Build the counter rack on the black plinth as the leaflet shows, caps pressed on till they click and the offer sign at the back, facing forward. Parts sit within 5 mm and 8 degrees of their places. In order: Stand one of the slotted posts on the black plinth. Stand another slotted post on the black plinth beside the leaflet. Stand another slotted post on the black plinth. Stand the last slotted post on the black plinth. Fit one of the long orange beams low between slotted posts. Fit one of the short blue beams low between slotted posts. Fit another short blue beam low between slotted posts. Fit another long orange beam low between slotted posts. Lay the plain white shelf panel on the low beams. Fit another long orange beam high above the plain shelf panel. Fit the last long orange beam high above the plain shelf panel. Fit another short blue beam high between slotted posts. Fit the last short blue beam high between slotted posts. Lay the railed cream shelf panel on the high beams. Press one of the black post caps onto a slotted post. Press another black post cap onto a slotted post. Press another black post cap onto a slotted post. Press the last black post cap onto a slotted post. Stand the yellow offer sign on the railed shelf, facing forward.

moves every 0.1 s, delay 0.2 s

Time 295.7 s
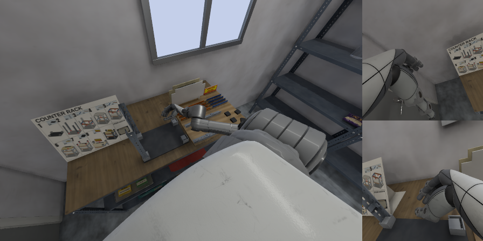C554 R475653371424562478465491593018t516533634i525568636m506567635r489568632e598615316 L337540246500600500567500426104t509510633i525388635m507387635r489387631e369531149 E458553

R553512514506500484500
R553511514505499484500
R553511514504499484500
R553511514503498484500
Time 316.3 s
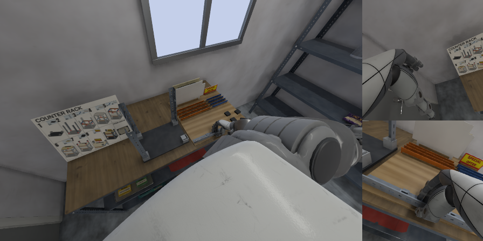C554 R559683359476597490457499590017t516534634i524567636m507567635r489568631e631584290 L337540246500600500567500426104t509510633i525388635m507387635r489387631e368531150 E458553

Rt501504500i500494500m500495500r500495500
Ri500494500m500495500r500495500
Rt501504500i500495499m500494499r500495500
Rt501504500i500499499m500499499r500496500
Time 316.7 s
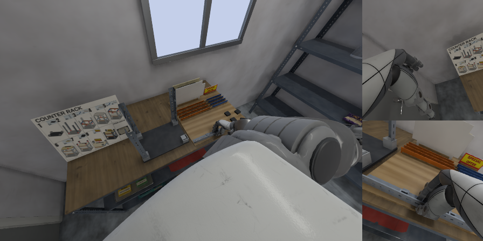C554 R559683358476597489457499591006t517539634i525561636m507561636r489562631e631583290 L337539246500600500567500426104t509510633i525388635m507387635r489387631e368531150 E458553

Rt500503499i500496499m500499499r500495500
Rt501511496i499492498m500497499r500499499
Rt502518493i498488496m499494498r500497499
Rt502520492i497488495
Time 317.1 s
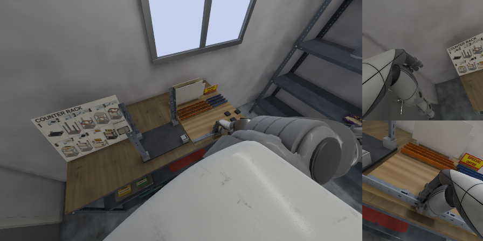C554 R559683359476597489457499590001t517541635i525558636m507558635r489557632e631583290 L337540246500600500567500426104t509510633i525388635m507387635r489387631e368531150 E458553

Rt502520492i497487495m500494497
Rt502520492i497488495r500497499
R500499499t502520492
R500495499t502520492m499495498
R501488499t502520492
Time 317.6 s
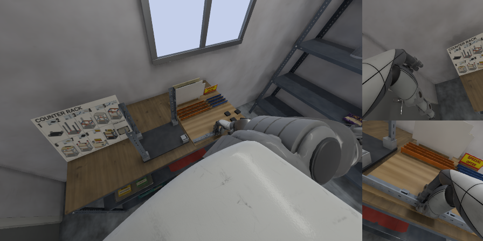C554 R559683359476597490457499590000t517542634i526556636m507556635r489556632e631583290 L337540246500600500567500426104t509510633i525388635m507387635r489387631e368531150 E458553

R501479500t502520492
R500473499t502520492
R500471499t502520492
R500473499t502520492
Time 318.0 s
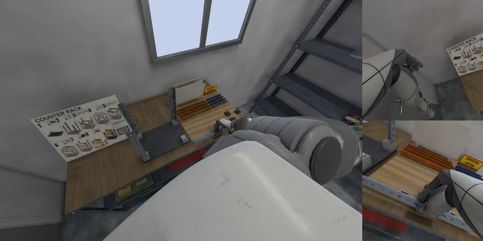C554 R559679358476597489458500591000t517542634i526556636m506556635r489556632e632580290 L337539246500600500567500426104t509510633i525388635m507387635r489387631e368531150 E458553

R500483500t502520492
R500493500t502520492
Rt502520492r500497498
Rt502520492
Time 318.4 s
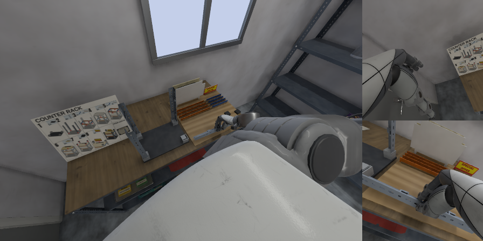C554 R559669359476597489458500591000t517542634i526556636m506556635r489556632e634572291 L337539246500600500567500426104t509510633i525388635m507387635r489387631e368531150 E458553

Rt502520492i496487494
Rt502520492r500498499
Rt502520492
Rt502520493
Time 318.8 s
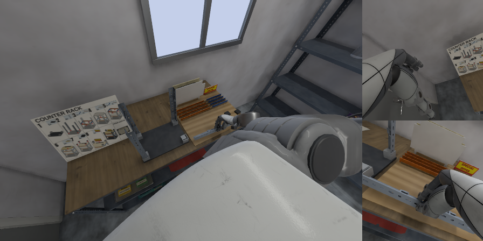C554 R559669358476597489458500591000t517542634i525556636m506556635r489556631e634572291 L337539246500600500567500426104t509510633i525388635m507387635r489387631e368531150 E458553

Rt502519493
Rt502519492
Rt501519492
Rt501519492
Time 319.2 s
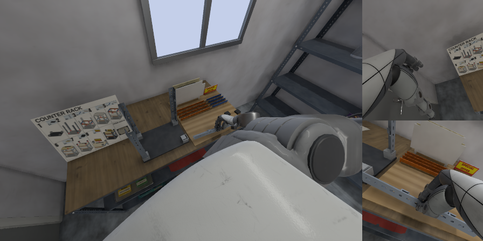C554 R559669358476597489458500591000t517543634i524557636m506556635r489555631e634572291 L337539246500600500567500426104t509510633i525388635m507387635r489387631e368531150 E458553

R500496498502500499500t501519492
R500491498505500498500t501519492
R498485497509499495500t501519492
R497481496513498493500t501519493
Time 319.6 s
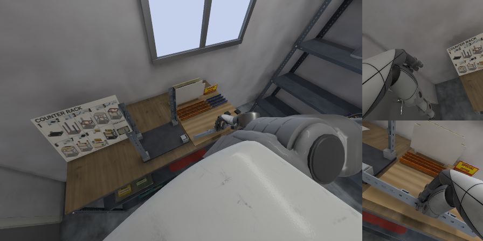C554 R559669358477597490458499591000t517543634i524557636m506556635r489555631e634572290 L337539246500600500567500426104t509510633i525388635m507387635r489387631e368531150 E458553

R494479495515497492500t501519493r500499500e500512473
R493478495516497491500t501519493e498515473
R490479495517498490500t501519492e496519474
R489481494517499490500t501519492r500498499e493523474
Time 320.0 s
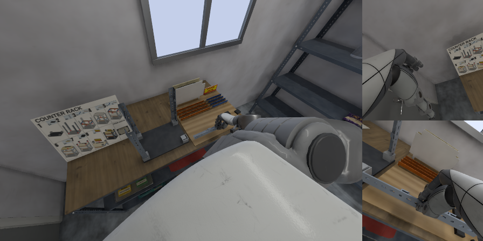C554 R558663358485599505455489588000t517543634i524557636m506556635r489556631e635576281 L337539246500600500567500426104t509510633i525388635m507387635r489387631e368531150 E458553

R487483494517499490500t500519492r500497499e490526476
R486485493517499490500t500519493e488528477
R485486493516500490500t500519493r500498499e486530481
R483486493516500489500t500519493r500498499e483532484
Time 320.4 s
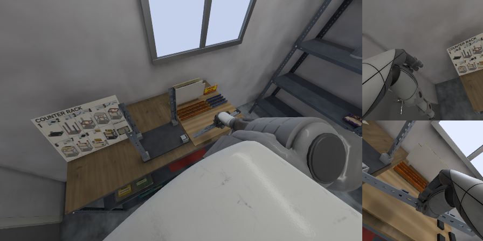C554 R554655357500596529450475583000t517543634i524557636m506556635r489556631e632585270 L336540246500600500567500426104t509510633i525388635m507387635r489387631e368532150 E458553

R482488493516501489500t500519492e481532487
R480489493515501489500t500519492e478534489
R480490493514502488500t500519492e476534492
R479490493514503487500t500519493e474535495
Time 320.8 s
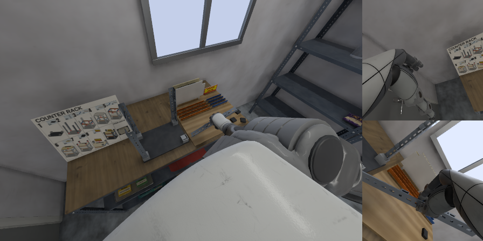C554 R548649356514585550446464576000t517543634i524557636m506556635r488555631e626598263 L336540246500600500567500426104t509510633i525388635m507387635r489387631e368532150 E458553

R478491493514504487500t500519493i499487495
R477491493513504487500t500519492
R475491493511505486500t500520492i498487495
R474490493510506485500t499519492
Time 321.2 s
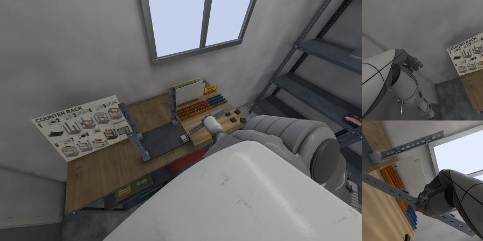C554 R540645354531569565442459571000t517542634i524557636m506556635r488555631e615612261 L336540246500600500567500426104t509510633i525388635m507387635r489387631e368532150 E458553

R472490493508506484500t500520492r500496498
R470489493506507483500t500520492
R469489493503507483500t499520492
R469488492501507483500t499520492
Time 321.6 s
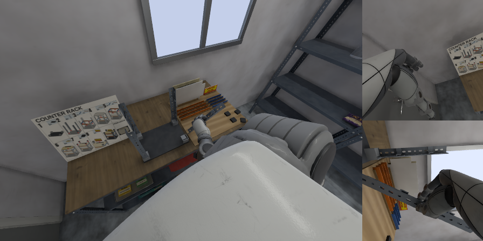C554 R530640351549550571439462569000t517542634i526556636m506556636r488556631e599627261 L337540246500600500567500426104t509510633i525388635m507387635r489387631e368531150 E458553

R468486492498507482500t499519492r501497499e443526509
R468485492495507483500t499520492e445523520
R470484492493506484500t499519492e451518532
R473483492492504485500t499519493r500496498e455513534
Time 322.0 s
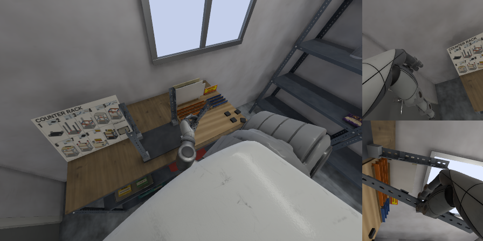C554 R517635348567533566438476575000t517542634i526556636m506556636r488556631e577640263 L337540246500600500567500426104t509510633i525388635m507387635r489387631e369531150 E458553

R479484493492503488500t499519493e460509523
R487488494493502492500t499519493
R494497495496502496500t499520492m500496498
R499510497t499520492
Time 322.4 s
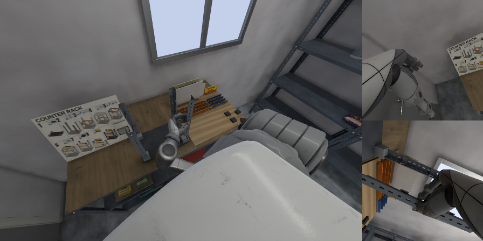C554 R507628344577524559440497580000t517542634i526556636m506556636r489556631e559645273 L337540246500600500567500426104t509510633i525388635m507387635r489387631e369531150 E458553

R502514499t499520492
R502509500500500500500t499520492
Rt499520492
Rt499520492
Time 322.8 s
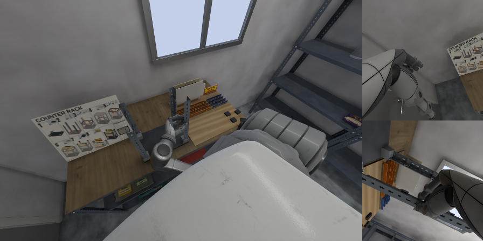C554 R505630343579523556442502581000t517542634i526556636m507556636r489556631e556646273 L337540246500600500567500426104t509510633i525388635m507387635r489387631e369531150 E458553

Rt499520492
R502499500t499520492
Rt499520492
R503499501t499520492
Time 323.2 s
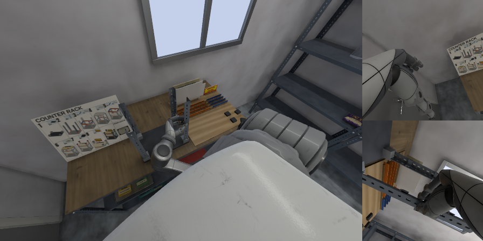C554 R504631343579523556442502581000t517542634i526556636m507556636r489556631e556646273 L337540246500600500567500426104t509510633i525388635m507387635r489387631e369531150 E458553

R503499501t499520492
Rt500520492
Rt500520492
Rt500520492
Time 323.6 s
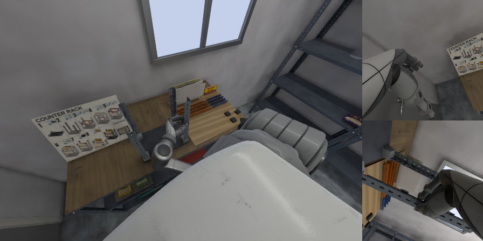C554 R505631343579523556442502581000t517542634i526556636m507556636r489556631e556646273 L337540246500600500567500426104t509510633i525388635m507387635r489387631e369531150 E458553

Rt500520492
R501502500t500520492
R502506500501500501500t500520492
R502508500502500501500t500520492
R502507499t500520492
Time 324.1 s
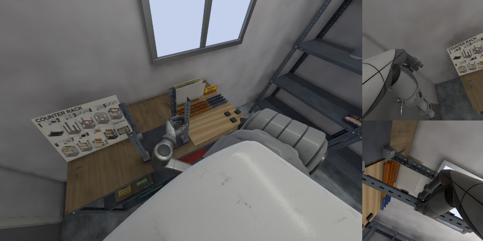C554 R505632343579523556442502581000t517542634i526556636m507556636r489556631e556646273 L337540246500600500567500426104t509510633i525388635m507387635r489387631e369531150 E458553

R501504499t500520492
Rt500520492
Rt500520492
Rt500520492
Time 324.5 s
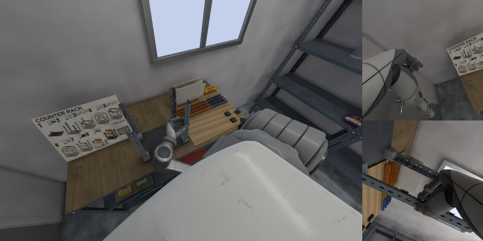C554 R505635343579523557442500581000t517542634i526556636m507556636r489556631e558645272 L337540246500600500567500426104t509510633i525388635m507387635r489387631e369531150 E458553

Rt500520492
Rt500520492
R502500500t500520492
R502501501t500520492
R502502501501500500500t500520492
R501504500t500520492
R501506500t500520492
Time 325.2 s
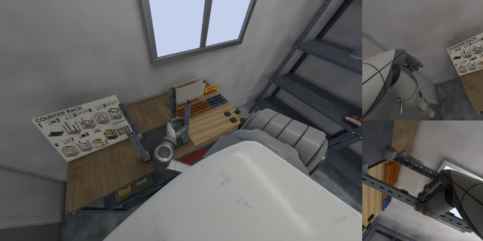C554 R505635343579523557442500581000t517542634i526556636m507556636r489556631e558645272 L337540246500600500567500426104t509510633i525388635m507387635r489387631e369531150 E458553

R501506500t500520492
R502504500t500520492
Rt500520492
Rt500520492
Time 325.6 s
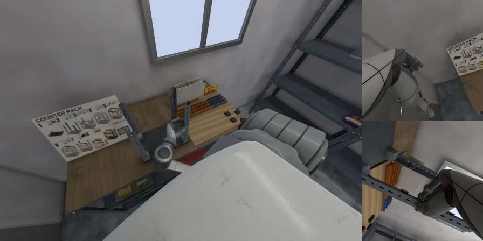C554 R505637344579522557442499581000t517542634i526556636m507556636r489556631e559645272 L337540246500600500567500426104t509510633i525388635m507387635r489387631e369531150 E458553

Rt500520492i496487495
Rt500520492
Rt500520492
Rt500520492i498488495
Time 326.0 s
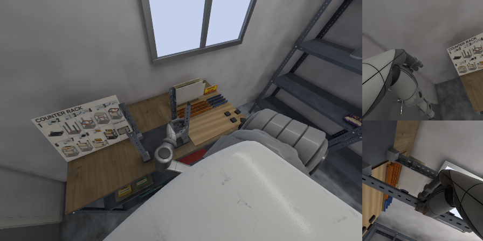C554 R505638344579523557442499581000t517542634i525556636m507556636r489556631e559645272 L337540246500600500567500426104t509510633i525388635m507387635r489387631e369531150 E458553

R501499499t500520492
Rt500520492
Rt500520492
R501499500t499520492
Rt499520492
R501500500t499519493
R501506500t499518493i498489495
R501514500t499517493m500497498e504499502
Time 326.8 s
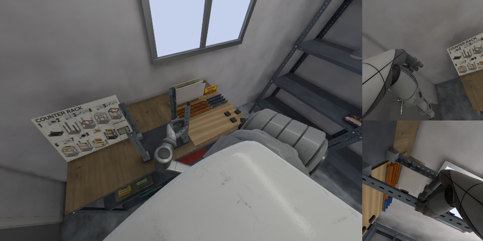C554 R505638343579523557442499581000t517542634i524556636m507556636r489556631e559645272 L337540246500600500567500426104t509510633i525388635m507387635r489387631e369531150 E458553

R502518500t499517494i498490496
R502517500500500501500t499513495i499492497m500497499r500497498
R502511500t499505499i499497499m500499500r500499499
Rt500499500i499500500m499500500r500500501
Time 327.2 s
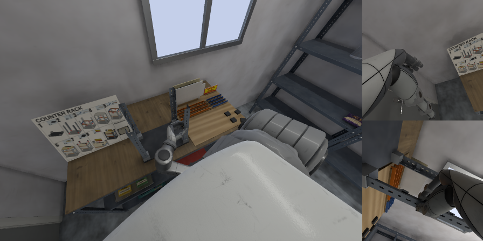C554 R505644343579522557442500581000t517542634i525556636m507557635r489556631e560645272 L337540246500600500567500426104t509510633i525388635m507387635r489387631e369531150 E458553

Ri500501500m500501500r500501500
Ri500501500m500501500r500501500
Rt500500499i500501500m500502500r500502500
Rt500498500i500503500m500503500r500503500
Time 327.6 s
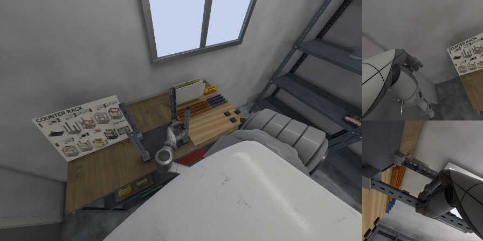C554 R505646344579523557442499581001t517539634i524557636m507557636r489557631e561645272 L337540246500600500567500426104t509510633i525388635m507387635r489387631e369531150 E458553

Rt499494500i500508500m500508500r500508500
Rt499492500i500510500m500509500r500509500
Rt499494500i500507500m500506500
Rt500498500
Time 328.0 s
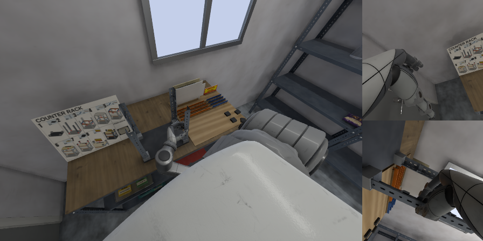C554 R505646344579523557442499581011t516536634i524563636m507563636r489563631e561645272 L337540246500600500567500426104t509510633i525388635m507387635r489387631e369531150 E458553

Rt500502500
R500500499
R494499496
R486498492
R481495489
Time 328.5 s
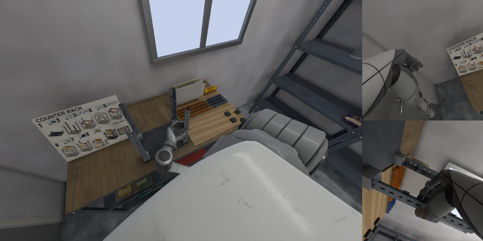C554 R505646344579523557442499581018t516533634i524567636m507567636r489568632e561645272 L337540246500600500567500426104t509510633i525388635m507387635r489387631e369531150 E458553

R480491488t500501500i500498499m500498499r500498500
R484484487500502503500t500502499i500497499
R489480485500503507500t501507498i500495499m500498499
R501480481500504509500t500499500i500501500m500501500e490501490
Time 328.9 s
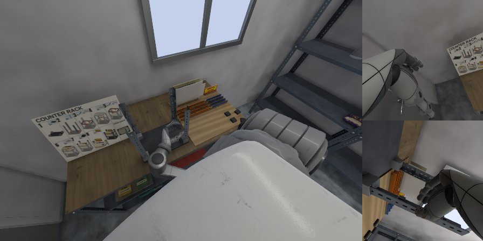C554 R498644340579523557442499581017t516534634i524567636m507567635r489567632e553646270 L337540246500600500567500426104t509510633i525388635m507387635r489387631e369531150 E458553

R513483479500504510500t500503500i500499500m500499500
R529490480500505512500t500508498i500496499m500498500
R541496483500505515500t501513496i499493498m500496499
R549503491499505516500t499496502i500502501m500501501
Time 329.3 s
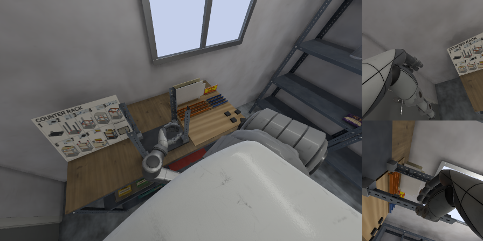C554 R497637332578532553446493584012t516537633i524565635m507566635r489566632e550646265 L337540246500600500567500426104t509510633i525388635m507387635r489387631e369531150 E458553

R552508501499505517500t498491503m500502501e550487487
R550512514499505518500e552485495
R545514524499504519500e549483501
R538515533498502519500e544483507
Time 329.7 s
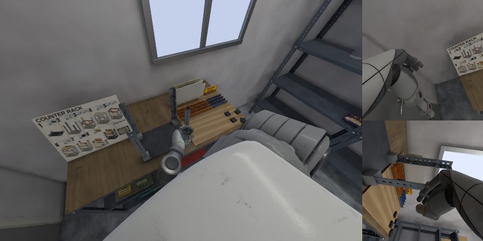C554 R514638328572551547455483587009t517539634i524564635m507565635r489566632e567642258 L337540246500600500567500426104t509510633i525388635m507387635r489387631e369531151 E458553

R532515540498501519500e539484512
R525515547497500519500e532487518
R519515551497499519500e526488523
R513514554496497518500e522490528
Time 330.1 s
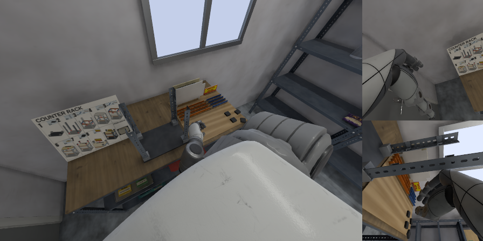C554 R528644338560567543463476590013t516536634i524565636m507565635r489566632e585635260 L337540246500600500567500426104t509510633i525388635m507387635r489387631e368531150 E458553

R508513555495495517500e518491531
R503512556495494517500e514492535
R500511556494494516500e512491539
R497511556493493515500e509490544
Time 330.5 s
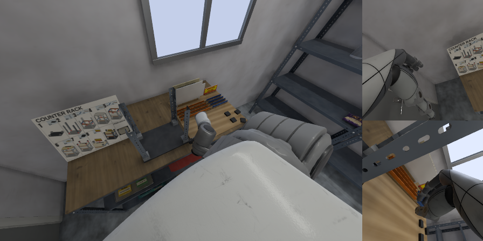C554 R534652362537584539468473591013t516536634i524565636m507565635r489566632e594631271 L337540246500600500567500426104t509510633i525388635m507387635r489387631e368531150 E458553

R495511556492493513500e506488547
R492511556491492512500
R489510556491492511500
R487511555491492510500
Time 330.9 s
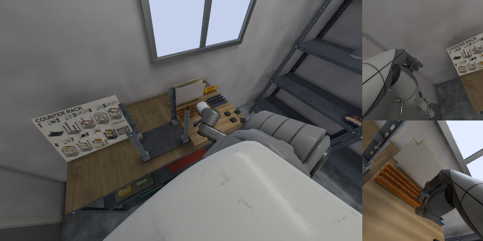C554 R532658384516594531465476591013t516536634i524565636m507565635r489566632e598627288 L337540246500600500567500426104t509510633i525388635m507387635r489387631e368531150 E458553

R486512555491492508500
R486512552491493507500
R485512547492494506500
R487513536
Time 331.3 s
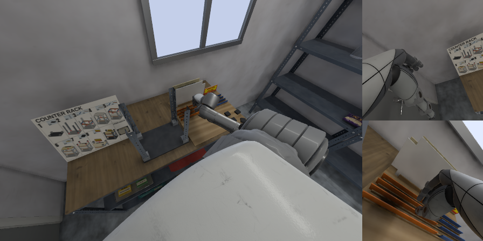C554 R525663405501598518458484589013t516536634i524565636m507565635r489566632e596621310 L337540246500600500567500426104t509510633i525388635m507387635r489387631e369531149 E458553

R491513525499499501500
R495509512
R498503504
hold
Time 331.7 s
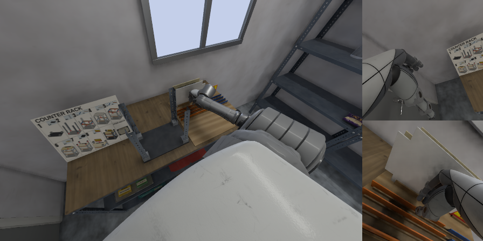C554 R520669420495599510454489588013t516536634i524565636m507565635r489566632e589617324 L337540245500600500567500426104t509510633i525388635m507387635r489387631e369531149 E458553

hold
R500499500
hold
R499499500
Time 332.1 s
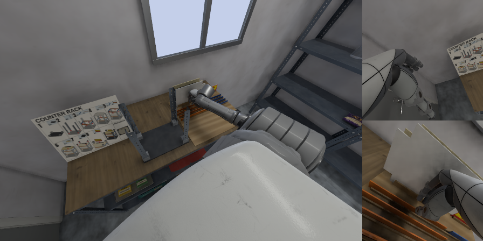C554 R519670422495599510454489588013t516536634i524565636m507565635r489566632e588618325 L337540245500600500567500426104t509510633i525388635m507387635r489387631e369531149 E458553

R499499500
hold
hold
R500505501497499499500
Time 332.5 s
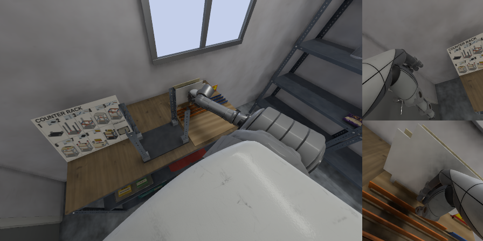C554 R519670422495599510454489588013t516536634i524565636m507565635r489566632e587618325 L337540245500600500567500426104t509510633i525388635m507387635r489387631e369531149 E458553

R499513503494499498500
R498519504495500498500
R498522504
R499522501
